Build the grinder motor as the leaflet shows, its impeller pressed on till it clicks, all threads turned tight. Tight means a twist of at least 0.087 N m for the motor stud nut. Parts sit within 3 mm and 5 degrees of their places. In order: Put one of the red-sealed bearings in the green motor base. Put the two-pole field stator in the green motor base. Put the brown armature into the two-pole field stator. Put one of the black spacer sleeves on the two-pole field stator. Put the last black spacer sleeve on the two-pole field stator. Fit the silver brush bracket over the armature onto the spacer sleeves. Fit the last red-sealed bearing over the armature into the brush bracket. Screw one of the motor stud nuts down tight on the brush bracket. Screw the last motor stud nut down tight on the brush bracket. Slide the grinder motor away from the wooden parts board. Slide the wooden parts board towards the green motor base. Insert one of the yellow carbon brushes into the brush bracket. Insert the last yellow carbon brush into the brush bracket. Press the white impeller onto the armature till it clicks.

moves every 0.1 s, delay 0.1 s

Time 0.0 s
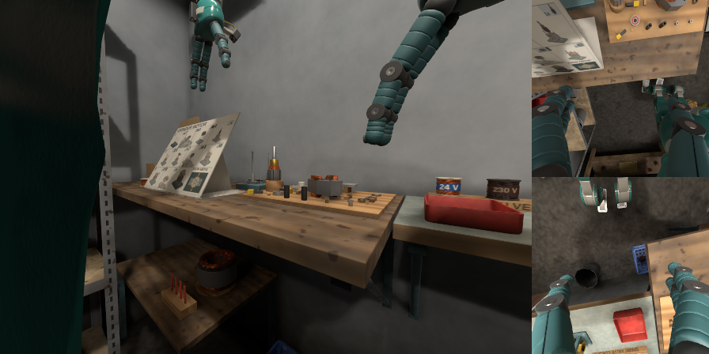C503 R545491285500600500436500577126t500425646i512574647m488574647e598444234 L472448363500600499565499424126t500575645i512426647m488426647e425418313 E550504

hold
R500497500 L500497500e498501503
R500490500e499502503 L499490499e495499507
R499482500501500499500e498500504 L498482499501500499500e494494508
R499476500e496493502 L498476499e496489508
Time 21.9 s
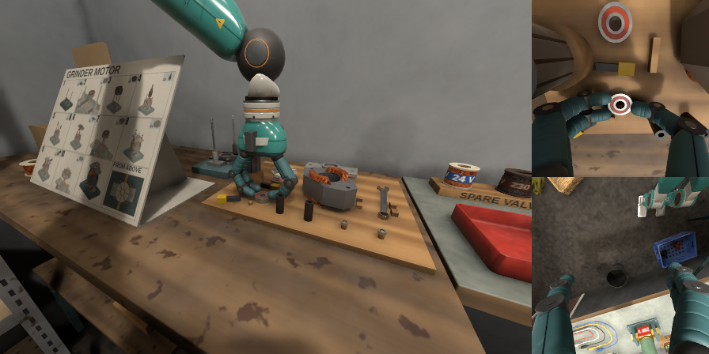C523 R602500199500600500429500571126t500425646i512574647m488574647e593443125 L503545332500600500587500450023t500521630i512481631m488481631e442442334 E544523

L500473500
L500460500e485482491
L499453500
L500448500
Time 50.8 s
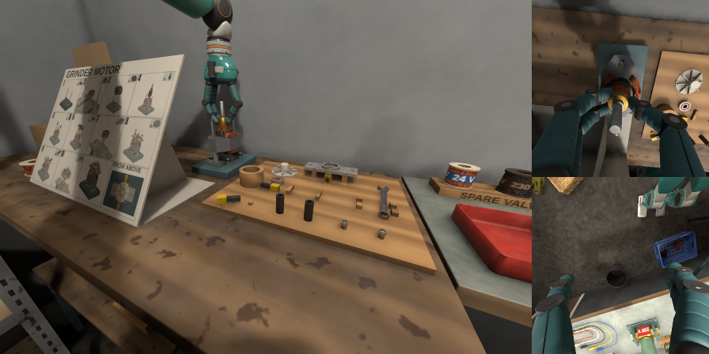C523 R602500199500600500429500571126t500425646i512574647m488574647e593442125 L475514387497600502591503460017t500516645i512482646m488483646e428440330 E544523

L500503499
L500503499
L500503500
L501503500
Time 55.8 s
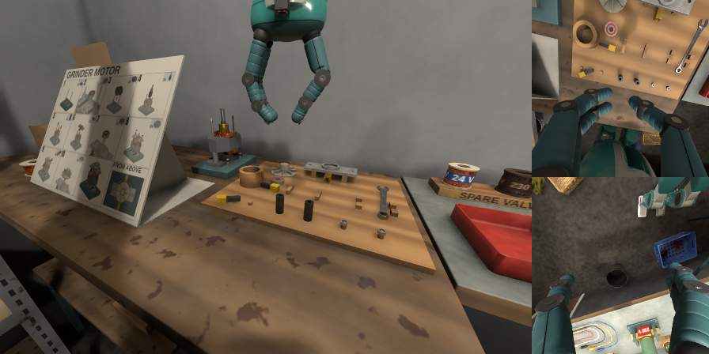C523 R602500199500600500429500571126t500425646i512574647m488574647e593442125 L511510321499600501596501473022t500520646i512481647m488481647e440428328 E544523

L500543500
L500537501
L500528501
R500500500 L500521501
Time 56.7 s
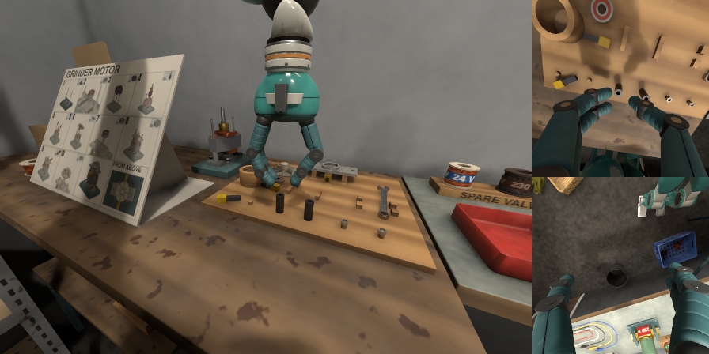C523 R602500199500600500429500571126t500425646i512574647m488574647e593442125 L511529321500600500596500473022t500520646i512481647m488481647e446435332 E544523

L500506500
L499513500
L499516499
L500515500
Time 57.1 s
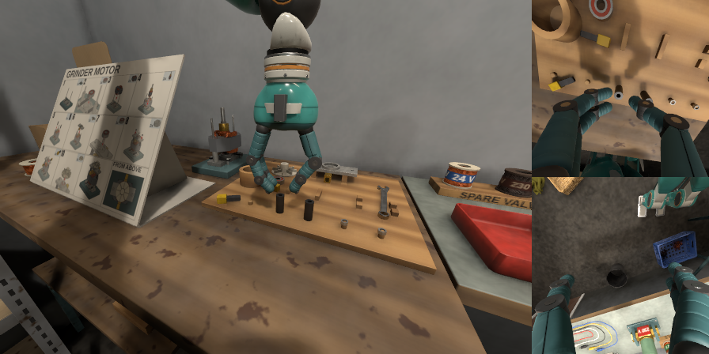C523 R602500199500600500429500571126t500425646i512574647m488574647e593442125 L511534321500600500596501472022t500520646i512481647m488481647e448437332 E544523

L500512500e505502501
L500509500
hold
hold
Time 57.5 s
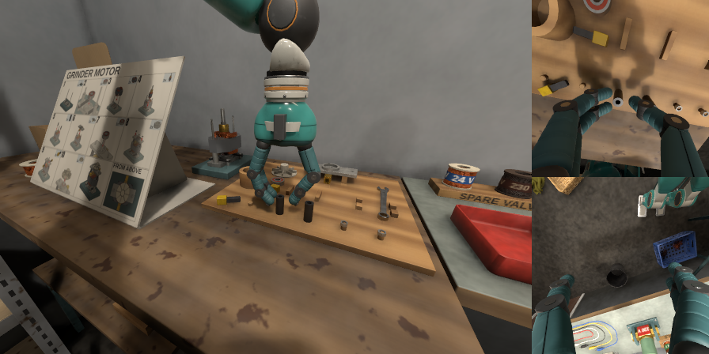C523 R602501199500600500429500571126t500425646i512574647m488574647e593443125 L511539321500600500596501473022t500520646i512481647m488481647e450438333 E544523

hold
Lt500495500i500505500m500505500
hold
L500500500t500495500i500505500m500505500
Lt500495500i500505500m500506500
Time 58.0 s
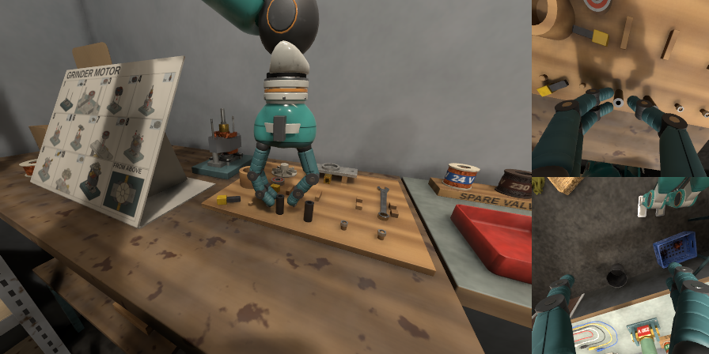C523 R602501199500600500429500571126t500425646i512574647m488574647e593443125 L511539321500600500596500473015t500516646i512485647m488485647e450438333 E544523

Lt500495500i500505500m500505500
Lt500495500i500505500m500506500
Lt500495500i500506500m500506500
Lt500499499i500501499m500501499
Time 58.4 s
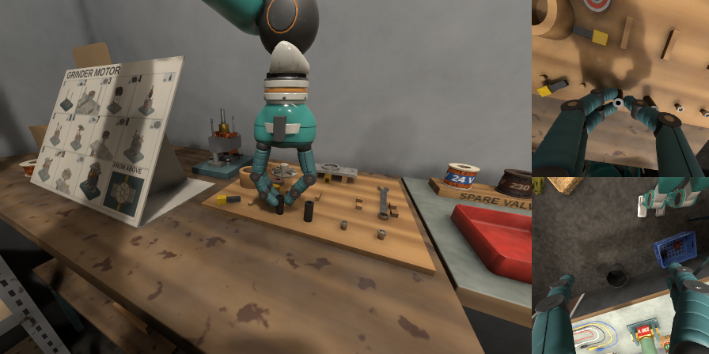C523 R602501199500600500429500571126t500425646i512574647m488574647e593443125 L511539321500600500596500473005t500512646i512489647m488490647e450438333 E544523

Lt500496498i500503498m500503498
Lt500492496i500505497m500505497
Li500506498
hold
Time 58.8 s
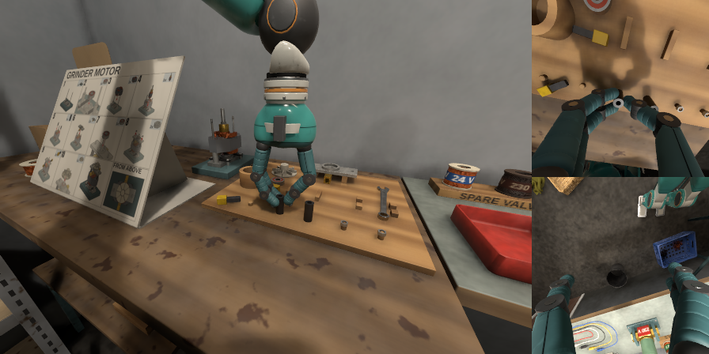C523 R602501199500600500429500571126t500425646i512574647m488574647e593443125 L511539321500600500596500473003t500511645i512490646m488491646e450438333 E544523

Lm500506498
hold
hold
L500487500
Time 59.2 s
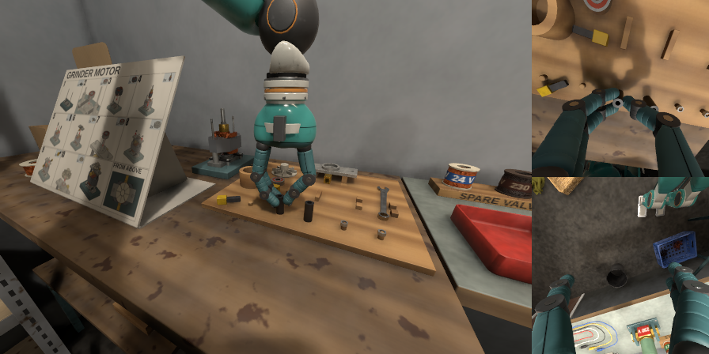C523 R602501199500600500429500571126t500425646i512574647m488574647e593443125 L511539321500600500596500473003t500511645i512490647m488491647e450438333 E544523

L500473500
L499462501500499499500
L498455504
L496452510500498500500e480484491
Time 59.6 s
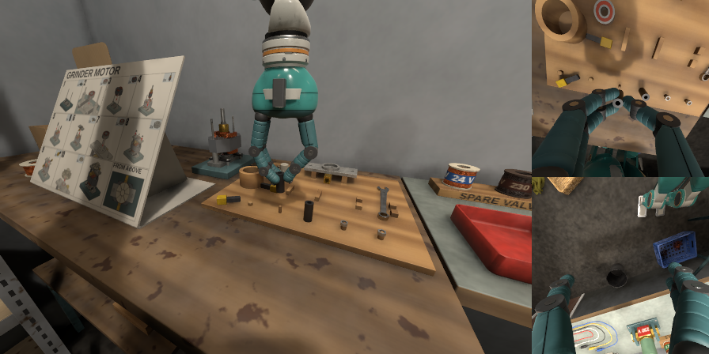C523 R602501199500600500429500571126t500425646i512574647m488574647e593443125 L511523322501600500596499474003t500510645i512490647m488491647e442433330 E544523

L493453518500497501500e479488491
L489459527500495501500e480494493
L486466536500493501500e480499495
L483477543500492501500e484502497
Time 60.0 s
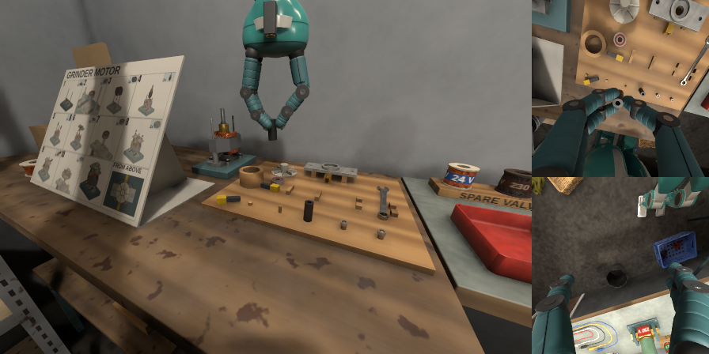C523 R602500199500600500429500571126t500425646i512574647m488574647e593442125 L505503336500600500598500482003t500510645i512490647m488491647e433429327 E544523

L481487547500491501500e490504499
L482492549500490501500
L481498549500490501500
L481500549501491501500
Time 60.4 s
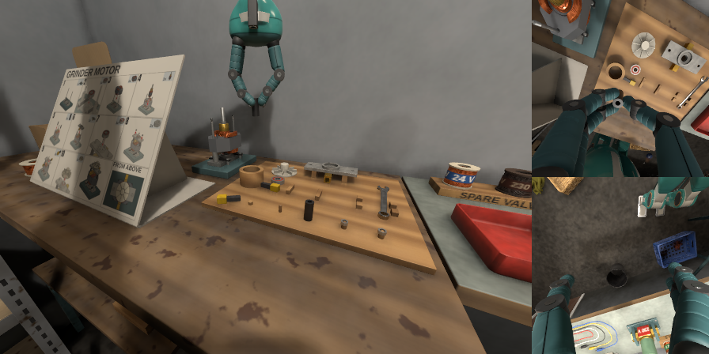C523 R602500199500600500429500571126t500425646i512574647m488574647e593442125 L498500354499600499600501495003t500510645i512490647m488491647e430432327 E544523

L481500550501491501500
L481501550501490501500
L481501549501490501500e514503505
L482501547501491501500
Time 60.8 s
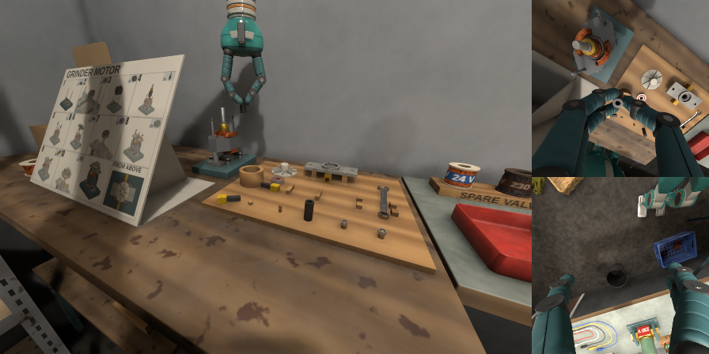C523 R602500199500600500429500571126t500425646i512574647m488574647e593442125 L489500379497600500599503512003t500510645i512490647m488491647e433434329 E544523

L483500545501492501500
L484502540500493501500
L487502534501493501500
L490503526501495501500
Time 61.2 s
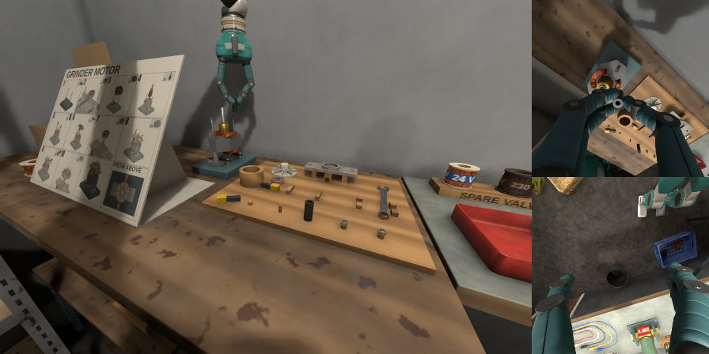C523 R602500199500600500429500571126t500425646i512574647m488574647e593442125 L482501396496600499597504522003t500510645i512490647m488491647e442439333 E544523

L493504518501496500500
L497503509
L499501503
hold
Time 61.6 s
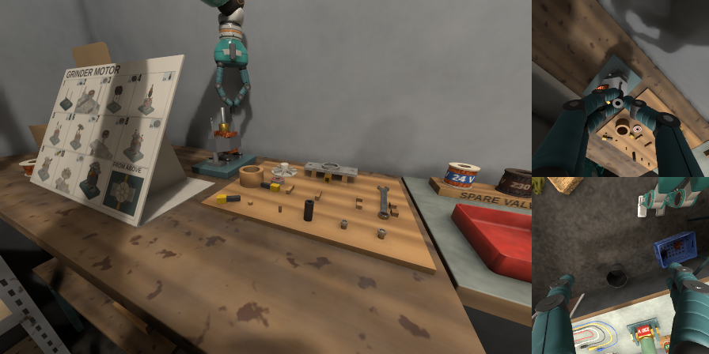C523 R602500199500600500429500571126t500425646i512574647m488574647e593442125 L481502399496600500597504525003t500510645i512490647m488491647e446441334 E544523

L500500500
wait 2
L500500500500500501500
L501501500
L501503500500500501500
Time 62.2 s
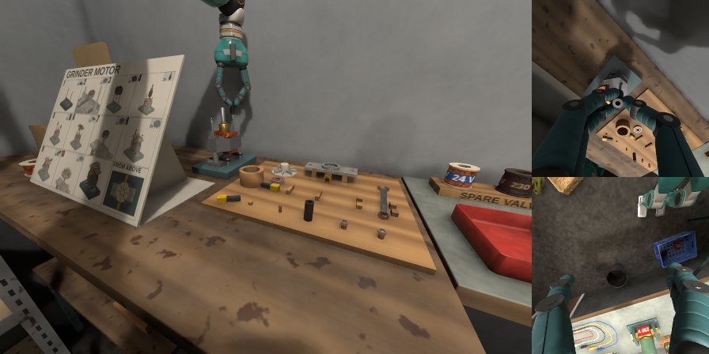C523 R602500199500600500429500571126t500425646i512574647m488574647e593442125 L481502399495600500597505525003t500510645i512490647m488491647e447441334 E544523

L501505500
L500506500
L500505500
L500505500
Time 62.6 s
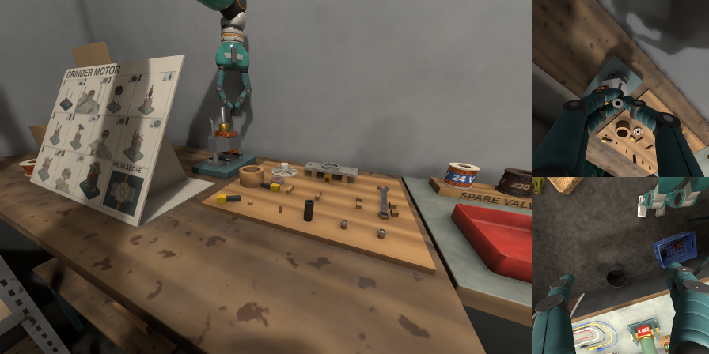C523 R602500199500600500429500571126t500425646i512574647m488574647e593442125 L481505399495600500597505525003t500510645i512490647m488491647e447442334 E544523

L500504500
hold
hold
L500506500
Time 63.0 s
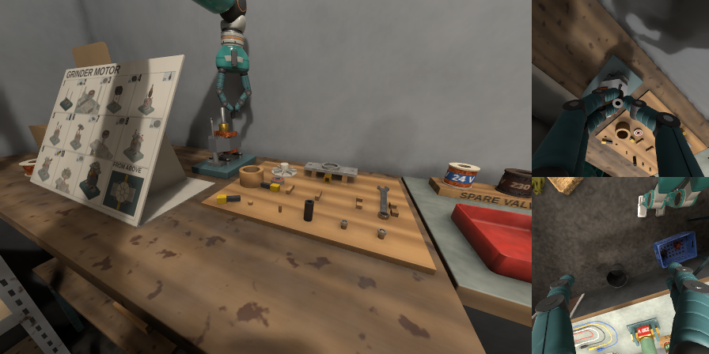C523 R602500199500600500429500571126t500425646i512574647m488574647e593442125 L481506399495600500597505525003t500510645i512490647m488491647e447443334 E544523

L500512500
L500515500
L500516500
L500517500
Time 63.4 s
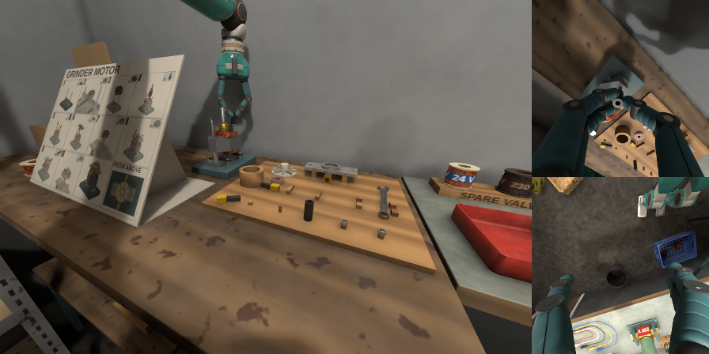C523 R602500199500600500429500571126t500425646i512574647m488574647e593442125 L481513399495600500597505525003t500510645i512490647m488491647e446445335 E544523

L500516500
L500513500
L500508500
L500504500
